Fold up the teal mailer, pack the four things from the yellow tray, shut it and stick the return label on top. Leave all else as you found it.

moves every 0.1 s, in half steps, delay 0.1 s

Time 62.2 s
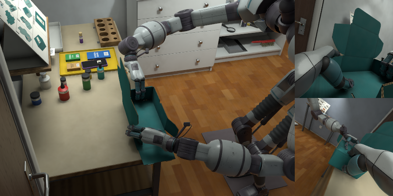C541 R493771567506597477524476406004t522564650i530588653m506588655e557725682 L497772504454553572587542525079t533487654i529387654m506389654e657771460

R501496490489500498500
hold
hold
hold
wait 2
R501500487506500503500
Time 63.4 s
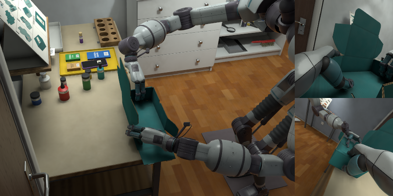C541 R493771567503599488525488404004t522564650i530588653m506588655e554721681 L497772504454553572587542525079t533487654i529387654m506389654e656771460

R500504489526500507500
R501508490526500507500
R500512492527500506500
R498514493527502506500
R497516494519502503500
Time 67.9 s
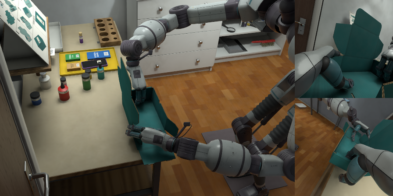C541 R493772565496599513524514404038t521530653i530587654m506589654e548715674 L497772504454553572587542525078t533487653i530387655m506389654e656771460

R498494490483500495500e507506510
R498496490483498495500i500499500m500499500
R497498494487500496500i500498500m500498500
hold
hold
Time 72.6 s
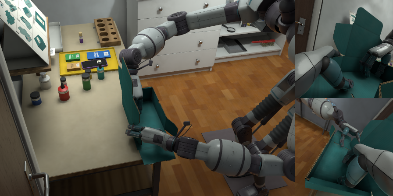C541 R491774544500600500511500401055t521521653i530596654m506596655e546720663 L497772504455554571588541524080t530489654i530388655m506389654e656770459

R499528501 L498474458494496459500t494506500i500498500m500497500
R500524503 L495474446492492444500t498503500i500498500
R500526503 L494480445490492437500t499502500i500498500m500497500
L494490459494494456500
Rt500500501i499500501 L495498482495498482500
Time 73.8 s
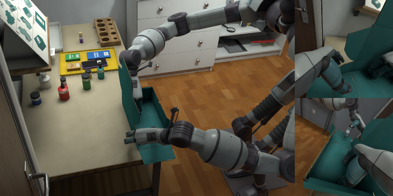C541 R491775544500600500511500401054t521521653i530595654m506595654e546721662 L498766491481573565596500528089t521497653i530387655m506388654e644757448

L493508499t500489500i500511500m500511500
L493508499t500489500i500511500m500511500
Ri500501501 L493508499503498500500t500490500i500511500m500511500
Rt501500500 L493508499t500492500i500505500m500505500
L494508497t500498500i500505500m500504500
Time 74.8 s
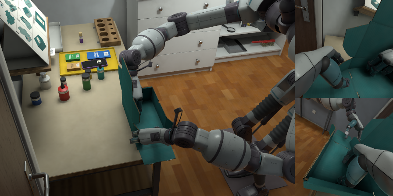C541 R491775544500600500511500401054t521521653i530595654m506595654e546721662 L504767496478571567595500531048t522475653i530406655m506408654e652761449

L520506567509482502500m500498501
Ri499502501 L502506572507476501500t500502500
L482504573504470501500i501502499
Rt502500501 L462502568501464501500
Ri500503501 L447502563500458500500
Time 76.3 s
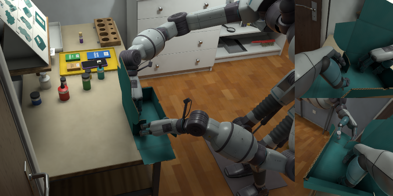C541 R491775544500600500511500401054t521521653i530595655m506595654e546721662 L512768503470569566591501540051t521477653i530407655m506406655e660765451

L538504418484516494500
L551502438487512493500
L569504469490510493500
L586502498493506496500
L565506533501502499500
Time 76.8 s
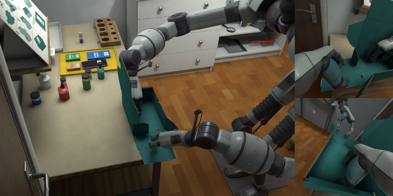C541 R491775544500600500511500401054t521521653i530595654m506595654e546721662 L524768488481578560595501530051t521477653i530407655m506406655e669755439

L513506566511502502500
L477504569516502504500
L479504538
Lt504495500
Lt505491500
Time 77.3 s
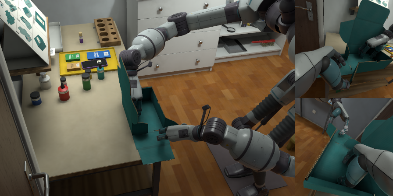C541 R491775544500600500511500401054t521520653i529595654m506595654e546721662 L531768499481574565596500528058t518485653i530407655m506406655e674758442

Lt505489500
Rt502499501 L474504498t506488500
L443504494501498501500t506487500
L419504496504498501500t507484499
Rt504502500i501503501 L411506502506498503500t507483499
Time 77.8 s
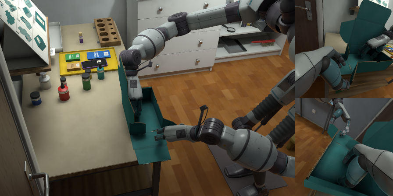C541 R491775544499600500511500401059t519517654i529595654m506595655e546721662 L524768498481573566596500527058t519485654i530407655m506406655e666759443

Rt504503500i501501501 L414504516507500504500t507482498
Rt503508499i501497500m500498500 L425502531510502504500t505483498
Rt502512499i501492499m500497499 L441502549509506502500
Rt502517498i501491499m500496499 L459502568506512503500t504487498
L481502589503520503500t503489498i502504500
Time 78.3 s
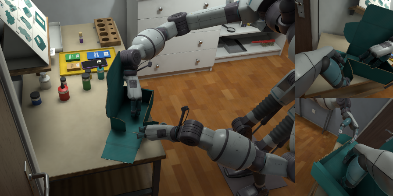C541 R490775544500600500511500401058t520515653i529592654m506594654e546721663 L508769503482568571597500525051t523476653i528404655m506406655e652762450

Rt502516499m500499500 L502502595501526501500t502491498i502506500
Rt502510499i500506501m500501500 L512502579501524501500t501493499i503508500
Rt500505500i500507501m500502501 L507502542t499500500
Rt500502500i500506501m500502501 L497504492501500499500t499503500i500500499m500505499
Rt500501500i500507501m500502501 L487506450500486497500t500506501i500499500
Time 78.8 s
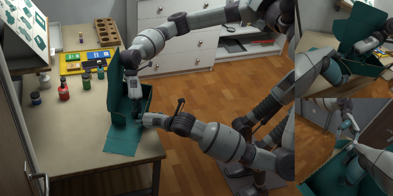C541 R491775545500600501511501401045t521524653i530586653m506592654e546721662 L508768521492567574600501509040t523466651i530408655m506403656e645763454

Rt500501500 L488504418497476497500t500507501i499499500m500506498
Rt500499500 L503502408496474499500t499507501m500506498
Ri500506501m500503500 L528498414493474499500t499506501m500501500
L554494427487474496500t499504501m500498501
L578492444486470495500
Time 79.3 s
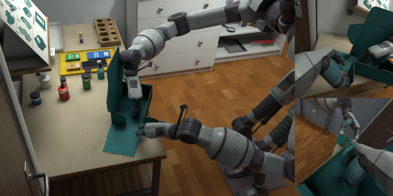C541 R491775544500600501511501401048t522522653i530588653m506592654e546721662 L509768503481569570596500527047t523475653i530407655m506409654e654762449

L602496466488460495500t499501500
Rm500501501 L617508491493452493500e622522515
L622516509494446495500e621540546
Rt500500501 L603518516497450497500e598548565
Ri500506501 L556514510499470499500
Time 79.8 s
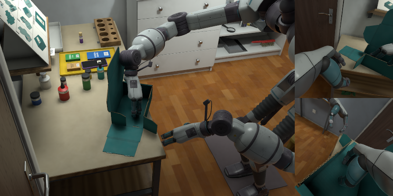C541 R491775544500600501511501401050t522522653i530589653m506594654e546721662 L535768495460576552580500560050t521477653i530407655m506407655e682766450

L513506504
hold
hold
hold
R499510501
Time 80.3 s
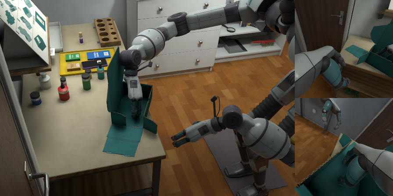C541 R491775544500600501511501401051t522521653i530591654m506594654e546721662 L542769496454576546571500570050t521478653i530407655m506407655e689770456

R499496504497504500500
R495486509497510500500
R491478516499516499500
R487480523500522500500t500499500i500501500m500501500e506482532
R483490530500530500500
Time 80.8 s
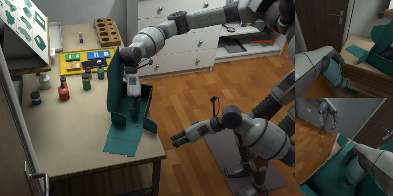C541 R490772546500600500503500400053t522522654i530594654m506595655e546720665 L542769496454576546571500570050t521478653i530407655m506407655e689770456

R479498535499534501500
R477502536499534501500
R477500536500536500500
R479500535500534500500 L506500503500496500500
R488512522500520500500 L532500510500476500500
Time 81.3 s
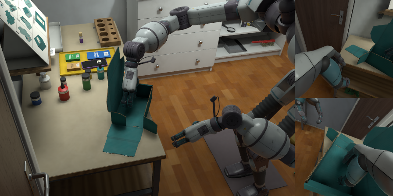C541 R483771556500600500469500405054t522521654i530595654m506595655e550718677 L542770496454576546570500571050t521478653i530407655m506407655e689770457

R496524507 L560498520501454501500
R500530500500502500500 L565498530502440504500
R501528499499498501500 L550496535500436503500e504572658
R508520488500486500500 L526498543500436500500e467564663
R517520475500474500500 L509502544499440499500e445552654
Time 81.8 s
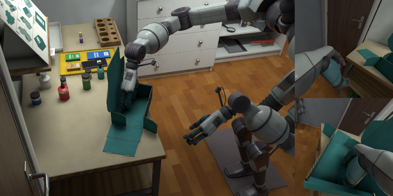C541 R483775557500600500467500406055t521521653i530595654m506595655e551719677 L554768501437574523534500594050t521477653i529407655m506407655e696784483

R524520465500468500500 L498504531499460499500e455530602
R528518461500464500500t503505500
R532518456499464499500t504507500e489508465
R532518456499464499500t504509499i501503501e489508462 L500502497501500499500
R527518462499468499500t504510499
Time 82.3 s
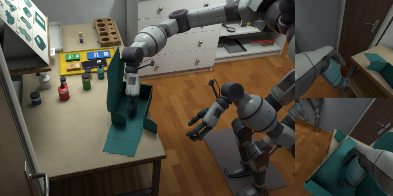C541 R489775548500600501496500400059t519515653i529593654m506595654e548720669 L555769505434574507511501599051t521478653i529407655m506407655e688790504

R523518469499472499500t504510499i501504501
R515518481i501505501
Rt502507500i501506501
R504518496500498500500t502507500i501507501
Ri501508501
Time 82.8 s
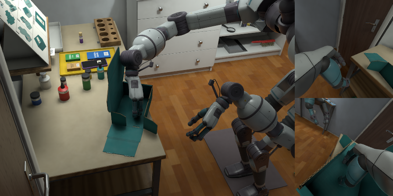C541 R492775543499600500511500401051t522522653i530592654m506595654e546720663 L555769505434575507511500599051t521478653i529407655m506407655e688790504

Rt501504500
R504516498t500503500i500502501m500498500
R500498503t499504500i500496500m500495500
R498476509501504499500
R494450521500510500500t499503500i500494500m500495500
R494434536500514500500t499503500i500495500m500495500e502466542
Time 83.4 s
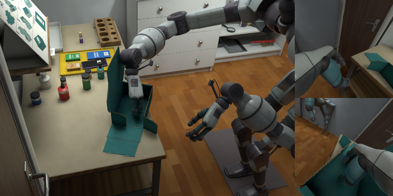C541 R492772544500600500510500400044t522527653i530590654m506591654e546720664 L554769505434575507511500599051t521478653i529407655m506407655e688791504

R496432551500520500500i500496500m500495500e506462555
R497434560500522497500t500503500e512464563 L500500500
R500444568500520497500t501510498i500492498m500497499
R503456576500518500500t500499500i500499500m500499500
R506476585500516500500t500501500i500499500m500499500
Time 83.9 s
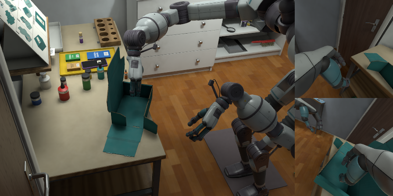C541 R491756559500600500492500400030t522534652i530582654m506585654e549711678 L554769505434575508511500599051t521478653i529407655m506407655e688790504

R508496583501514499500t499496501i500504501m500501500
R505524554
R502548518e515510516
R501562499500500500500
R500556497
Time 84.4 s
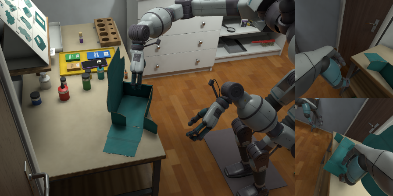C541 R493761573500600500484500401035t521531653i530585654m506586654e557711692 L554769505434575507511500599051t521478653i529407655m506407655e688790504

R500538500
hold
hold
hold
hold
hold
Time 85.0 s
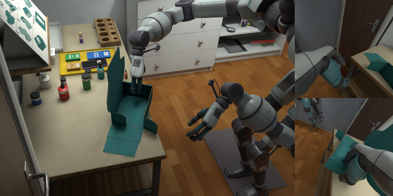C541 R493766573500600500484500401035t521531653i530585654m506586654e557713692 L554769505434575507511500599051t521478653i529407655m506407655e688790504

R501500501
R503500500 L503500500
R503500500
hold
hold
hold
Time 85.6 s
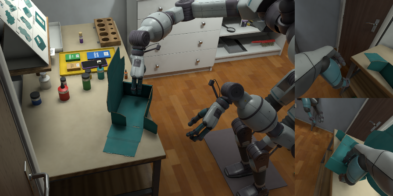C541 R493766573500600500484500401035t521531653i530585655m506586654e557713692 L555769505434575507511500599051t521478653i529407655m506407655e689790504

Rt500503500i500497500m500497500
Rt500505500i500495500m500496500
hold
Rt500504500i500495500m500496500
Rt500503500i500495500m500496500
Rt500503500i500495500m500496500
Rt500503500i500495500m500496500
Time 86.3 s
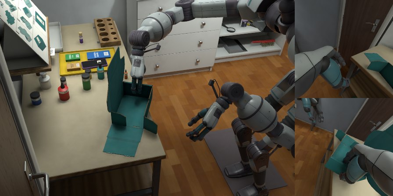C541 R493766573500600500484500401023t522536653i530579655m506580654e557713692 L555769505434575507511500599051t521478653i529407655m506407655e688790504

Rt500503500i500495500m500496500
Rt500504500i500495500m500496500
Rt500504500i500495500m500496500
Rt500504500i500495500m500496500
Rt500504500i500500499m500496500
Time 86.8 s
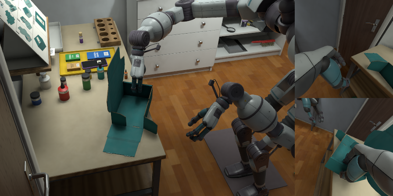C541 R493766573500600500484500401010t522542653i530571655m506573654e557713692 L555769505434575507511500599051t521478653i529407655m506407655e688790504

Rt500499500i500501499m500496500
Rm500496500
Rt500506498i500496499m500499499
Rt502520493i499488496m500496497
Rt503532488i499480493m500493496
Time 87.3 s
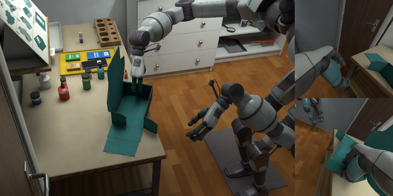C541 R493766573500600500484500401009t522542653i530571654m506570654e557713692 L555769505434575507511500599051t521478653i529407655m506407655e689790504

Rt504533486i499479491m500490495
hold
hold
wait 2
R501500496500490500500
R500500492500480500500
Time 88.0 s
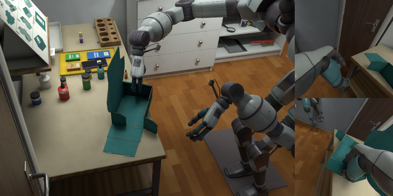C541 R493766573500600500484500401004t522546652i530569654m505570653e557713692 L555769505434575507511500599051t521478653i529407655m506407655e688790504

R500500489500476500500
R501500487501476499500
R502500486501476499500
R499500486500476500500
R499500486500476500500
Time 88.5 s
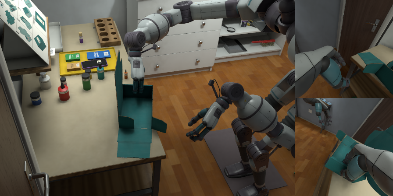C541 R493766570501600500506500400004t522546652i530569654m505569653e554714685 L555769505434575507511500599051t521478653i529407655m506407655e688790504

R501500484500476500500
R501500482500476500500e482496470
R499500483500476500500
R501500490
R501500496
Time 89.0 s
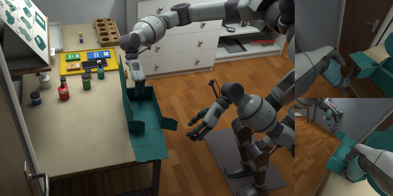C541 R493766566501600499527499404004t522546652i530569654m505569653e550714678 L555769505434575507511500599051t521478653i529407655m506407655e688790504

hold
hold
R500500500501496501500
R501500501501494501500t503531487i499478490m501491496
R501500501500494500500
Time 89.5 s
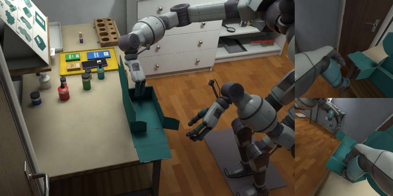C541 R493766565501600500529500404004t522545652i530569654m505569653e550714678 L555769505434575507511500599051t521478653i529407655m506407655e688790504

R500500503500494500500
hold
hold
hold
Rt501517494i495489495m500495498
Rt500501500i499500500m500499500
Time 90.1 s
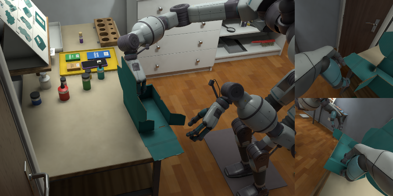C541 R493766566500600500531500405004t523545653i536567654m506570654e549714677 L555769505434575507511500599051t521478653i529407655m506407655e688790504

Rt500499500i501500500m500501500
Ri501501500
Rt500500499i501501500m500501500
Ri500502500m500501500
Rt500496500i501506500m500505500
Rt500492500i499511500m500510500
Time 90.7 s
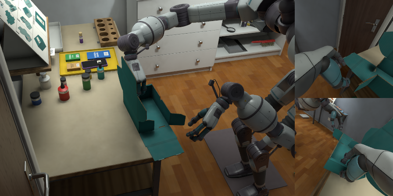C541 R493766566500600500531500405009t523542653i536570654m506572654e549714677 L555769505434575507511500599051t521478653i529407655m506407655e688790504

Rt499488500i497513500m500513500
Rt499489500i495513500m500512500
Rt499489500i496512500m500511500
Rt500490500i497511500m500510500
Ri498508500m500508500
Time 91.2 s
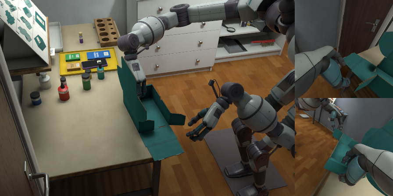C541 R493766566501600500531500405042t521527653i532588654m506589654e549714677 L555769505434575507511500599051t521478653i529407655m506407655e688790504

hold
hold
hold
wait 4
R500482500500498500500
R500450500500492500500
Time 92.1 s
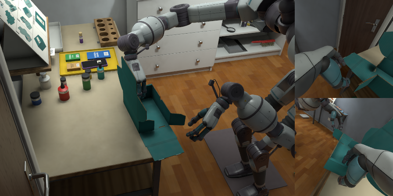C541 R493766566501600500531500405053t522522653i530594654m506595654e549714677 L555769505434575507511500599051t521478653i529407655m506407655e688790504

R500430492
R501434479
R501452460501504499500e481476477 L500500500
R503472443501512499500
R504496436500516500500
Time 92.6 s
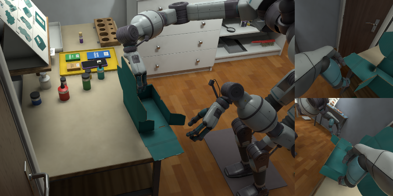C541 R493752562500600500534500406053t522521653i530594654m506595654e546709674 L555769505434575507511500599051t521478653i529407655m506407655e688790504

R507520439500516500500
R507542452500514500500
R504562472
R501574487499504501500
R497580497e513530498
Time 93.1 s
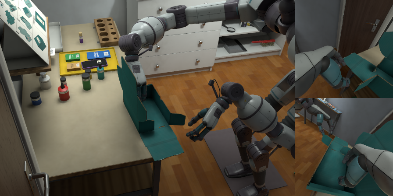C541 R495758548501600501522501403054t522521653i530595654m506595654e544713666 L555769505434575507511500599051t521478653i529407655m506407655e688791504

R497570500e510522498 L506500514500496500500
R500548500 L516500539500490500500e492502512
R503532500 L516500553500486500500e481504509
R500524500 L505498548500486500500e470506521
R500526500 L482500535500490500500e462506533
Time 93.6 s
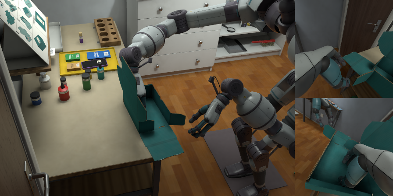C541 R494774548501600500521500402054t522521653i530595654m506595654e546719665 L557768513433574502504500600051t521478653i529407655m506407655e685791508

R500528500 L460500520e450506528
R500530503i500501501 L459500509e455504516
Rt500500501 L477502501e476502508
R500530503i500502501m500500501 L491502498e493500502
L496502499500498500500e499498499
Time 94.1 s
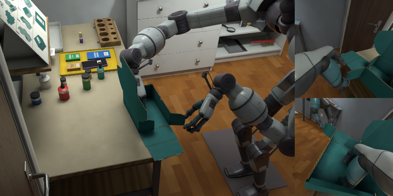C541 R494775547500600500521500402054t522521653i530594654m506595654e546720665 L551768516433574500501500600051t521478653i529407655m506407655e678792512

Rt499500501 Le499498499
Ri500503501
L486502495501504499500
Ri500504501 L468502487500510500500
L457502479500522500500
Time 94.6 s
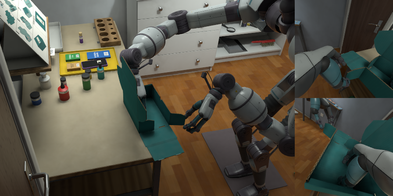C541 R495775547500600500521500402053t521521654i530594655m506595655e546719665 L550768516433574501502500600051t521478653i529407655m506407655e676792510

L459504471500538500500e504486419
Rt499499500 L465502465501552499500e521476380
Ri500505501m501500500 L469502463500562500500e529462356
L469500466501566501500e528446346
L466500472501568501500e520434342
